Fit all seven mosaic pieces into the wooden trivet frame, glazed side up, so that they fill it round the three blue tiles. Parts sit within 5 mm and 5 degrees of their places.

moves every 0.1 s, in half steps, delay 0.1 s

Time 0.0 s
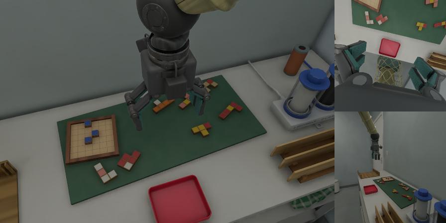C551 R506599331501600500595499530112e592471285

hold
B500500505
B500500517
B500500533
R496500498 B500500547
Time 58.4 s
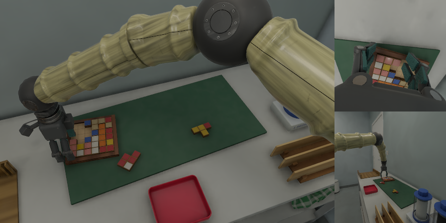C551 R428671356501600499481502598077e529551334

R504472498500496500500
R513470493500492500497
R531478487500482500500
R552486480500470500493
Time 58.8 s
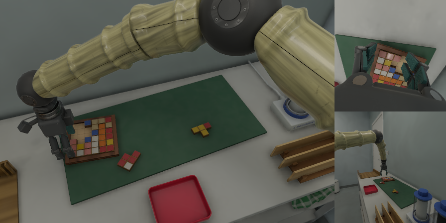C551 R431665355501600499473501596074e532545335

R577494473500456500500
R595498466500444500495e569448536
R606500461500438500500e577450539
R610500460500436500500e575454535
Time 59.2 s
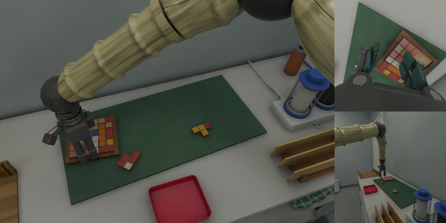C551 R451664348500600500438500578063e546533342

R602500463500442500497e568462530
R585504467500450498500e556476525
R560514477500464498500
R537524485500478498500
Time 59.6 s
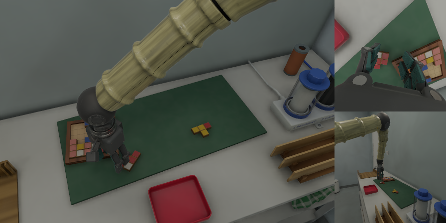C551 R470665341500600501413500550060e559526347

R517518493500488500500
R506510499
R502506500
hold
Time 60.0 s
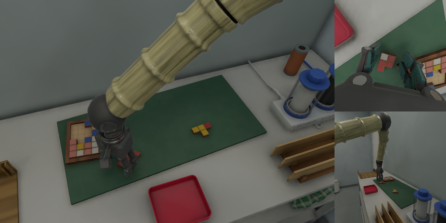C551 R472668340500600501411500545060e559527348

hold
hold
hold
R500508500498500498500
R500518500
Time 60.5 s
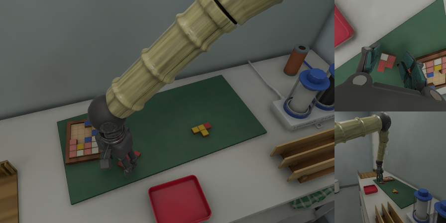C551 R472669340500600500411500545060e559528348

R500524500498502498500
R500522498
R500514498
hold
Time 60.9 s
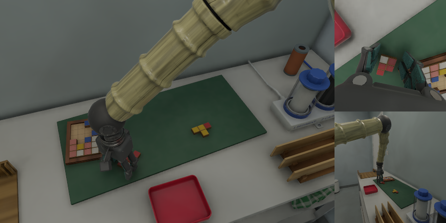C551 R472674340502600499411502546060e557531349

hold
R500500500500500500481
hold
R500500500
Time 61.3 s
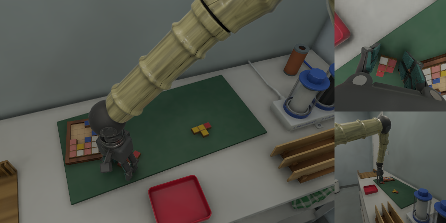C551 R472674340502600499411502546055e557531349

hold
hold
hold
R500490500500500500495
R500478500
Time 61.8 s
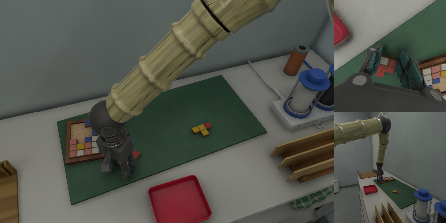C551 R472674340502600499411502546044e557531349

R498464502500502500500
R491458507500506500500
R474464518500514500500e500494498
R455476530500522500500e486510497
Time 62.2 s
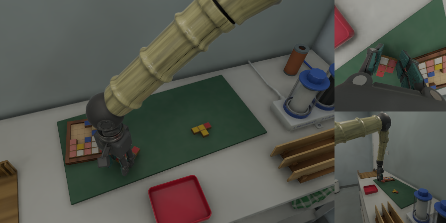C551 R471666341501600499413502549044e559527348

R434488546500534498500e467526491
R418496559500544500500e451540488
R408500566502548500500e441548483
R403500570502550500500e436556478
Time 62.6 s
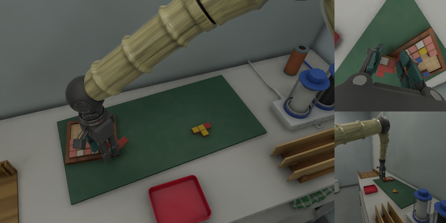C551 R456664353502600498430503571044e549536346

R403500570502550500500e432564474
R406500568502550502500e432570472
R414502561504546502500e436572470
R427504554504538500500
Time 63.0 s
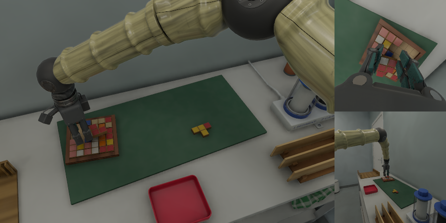C551 R435664368502600497462503592044e535552340

R448512538504528500500
R468518523502518502500
R485516513502508502500
R493510505
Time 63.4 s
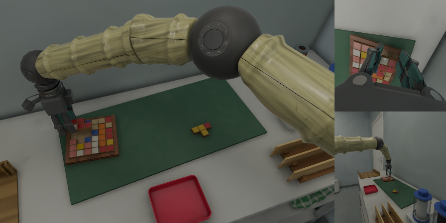C551 R425667375502600498480502598044e527563336

hold
hold
hold
hold
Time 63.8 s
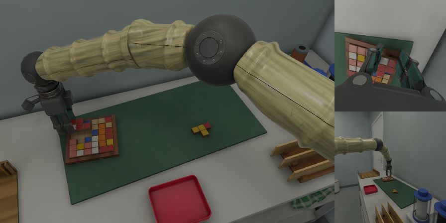C551 R424667376501600499480501598044e527563335

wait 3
R500500500
R498504500
R496506500502498500500
R498506500
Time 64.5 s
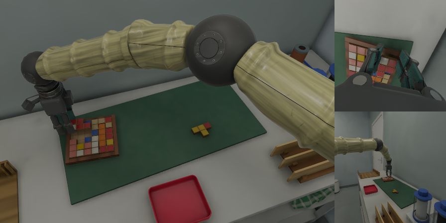C551 R424668376501600499479501598044e527564335

R500506500
R500508500
R500508500
R500506500
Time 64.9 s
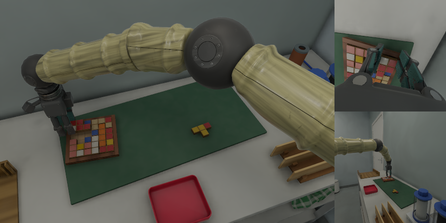C551 R424670376501600500479501598044e526565335

R500506500
R500504502
R500504502
R500506500
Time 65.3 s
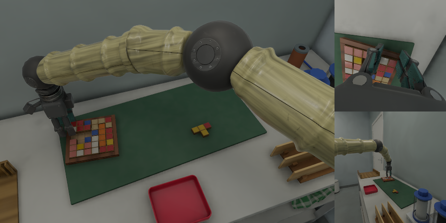C551 R424671376501600500479501598044e526566335

hold
hold
hold
hold
R500500500500500500510
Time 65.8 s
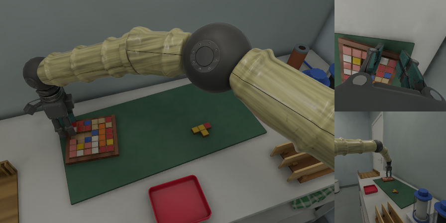C551 R424672376501600500479501598044e526567335

hold
hold
hold
hold
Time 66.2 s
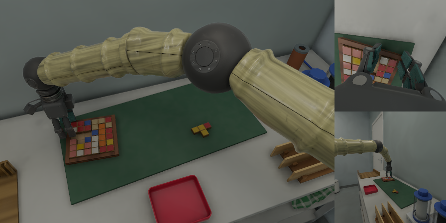C551 R424672376501600500479501598054e526567335

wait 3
R500490498
R502480498
R506470501
R512466501
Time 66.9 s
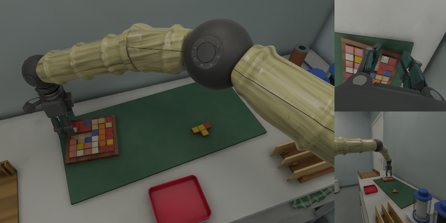C551 R424668376501600500479501598054e527564335

R530472501
R553484497498498500503
R578490499498494502500
R598496501500494500500e576432547
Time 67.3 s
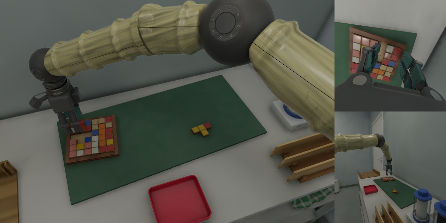C551 R435664376500600499477501597057e536551341

R610498500500494500500
R615500498500494500500
R617500498498494498500
R619498498498494498503
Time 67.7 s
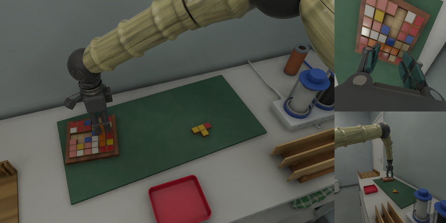C551 R460664376500600500472500596057e554536349

R619498498500494498500
R619500498500494498500e584458525
R617500498498494498500e588464524
R616502500498494500500e585464518
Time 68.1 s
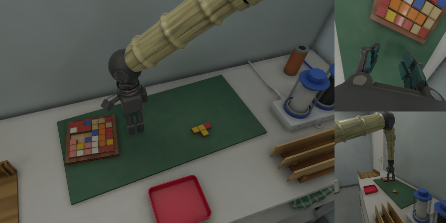C551 R486664375500600500468500595060e573525354

R618500500500494500500e583466513
R617498498500494498500e583468511
R615500498498494498500
R612502500498494498500
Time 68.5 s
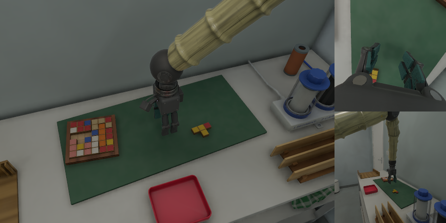C551 R512664375500600500464500593060e592518357

R604502501500494498500
R588504500500494498500
R562512499
R538518499500498498500e520506506
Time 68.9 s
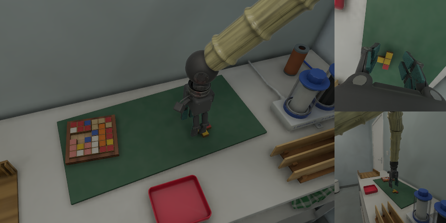C551 R531665374500600499460500592060e605514357

R516516501
R506512501
hold
hold
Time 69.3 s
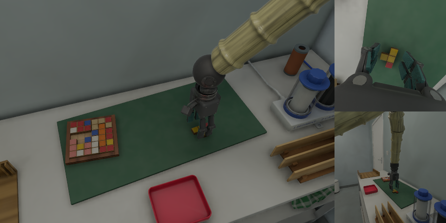C551 R534668375501600499460501592060e606515358

hold
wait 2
R502508498
R504516496
R502520496
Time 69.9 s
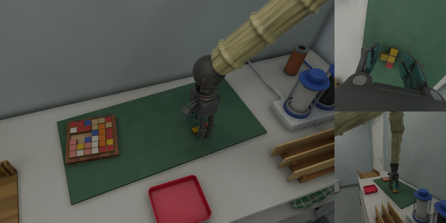C551 R534669374501600500460501592060e605516358

R500520498
R500514500
hold
R500500500
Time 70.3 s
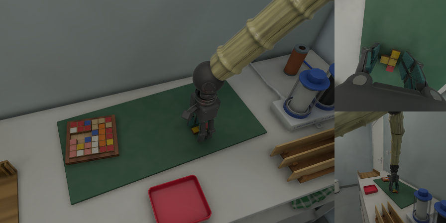C551 R534673374501600499460501592060e603518359

R500500498500500500480
hold
hold
hold
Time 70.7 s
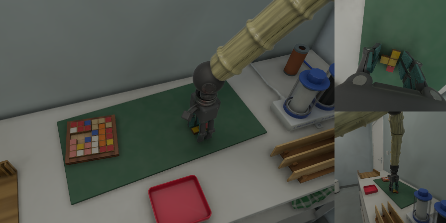C551 R534673374501600499460501592047e603518359

hold
hold
R500488500500500500497
R498476500500500500497
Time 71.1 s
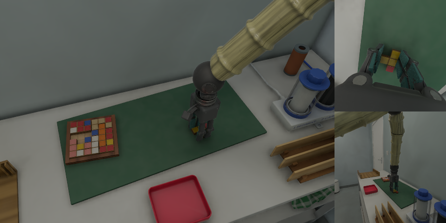C551 R534672374501600499460501592043e604517358

R494464497
R490460497e517482493
R472464498e501488494
R450476496500502500500e474496494
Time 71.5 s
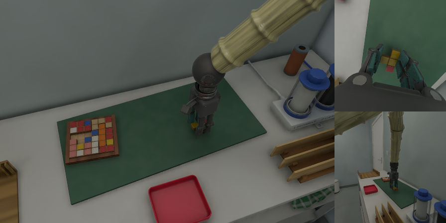C551 R531664374501600499460501592043e606514357

R426490492500504500500e448504493
R408496492500506500500e430514496
R396498491500506500497e422518493
R393500489500506500497e418522491
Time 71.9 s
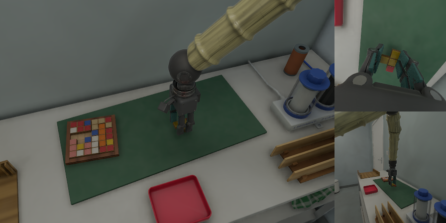C551 R515663373501600499463501593043e596515356

R393500489500508502497e421524489
R392498491502508502497e423526487
R392498491502506500497
R392500491500506500500
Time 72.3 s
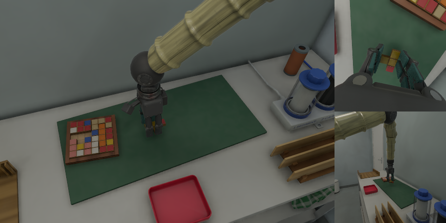C551 R491663371501600499468501595043e578521354

R390500490500506502497
R392500491500506502500
R392498491502506502497
R392498491502508502500e428544476
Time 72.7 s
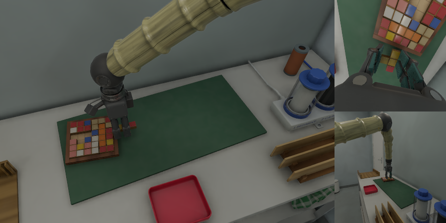C551 R464663368501600499473501596043e556531348

R395500489500508502497
R398502491500506500500
R406502494502504500500
R418502493502504502500
